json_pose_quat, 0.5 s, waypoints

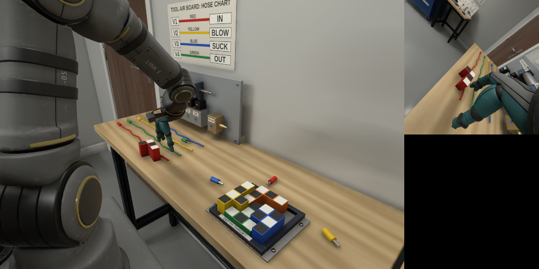R 369 255 94, 1 -1 -100, 13 99 -1, 71, tips 12 -3 105, 18 80 107, 3 81 105. Base. Camera 67 -313 407, 56 72 -42, 78 -62 -3
{"arm": {"position": [0.369, 0.255, 0.094], "rotation": [0.005, 0.065, 0.998, -0.005], "gripper": 0.071, "thumb": [0.012, -0.003, 0.105], "index": [0.018, 0.080, 0.107], "middle": [0.003, 0.081, 0.105]}, "base": [0.000, 0.000, 0.000]}

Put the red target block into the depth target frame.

{"arm": {"position": [0.355, 0.380, 0.085], "rotation": [0.002, 0.087, 0.996, -0.002], "index": [0.018, 0.083, 0.105]}, "base": [0.000, 0.000, 0.001]}
